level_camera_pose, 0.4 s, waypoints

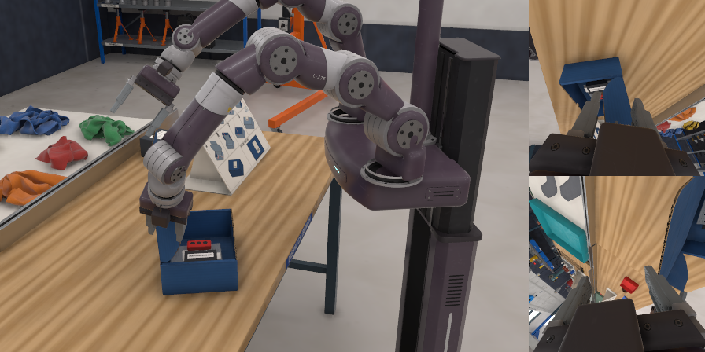R -305 439 1302, -56 72 -40, 76 64 8, 85. L -208 610 1091, -13 88 46, -97 -21 13, 50. Base. Camera 821, 0 41 91, 100 1 0
R424610576444572460576564508085 L448652523487588546403479513050 B500500500

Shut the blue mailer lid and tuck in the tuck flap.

R424615576
